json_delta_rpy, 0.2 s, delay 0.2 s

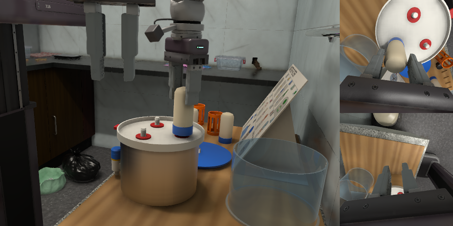R 470 -388 328, 0 -1 -100, -94 -33 0, 26. L 482 -92 239, 1 0 -100, -76 65 0, 51. Base. Camera 636 -704 375, -28 92 -27, 95 30 4

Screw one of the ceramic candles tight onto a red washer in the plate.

{"left": {"position": {"x": 0.2, "y": -0.5, "z": 0.3}, "rotation": {"roll": 0.1, "pitch": 0.1, "yaw": -0.2}, "grip": 0.41}}
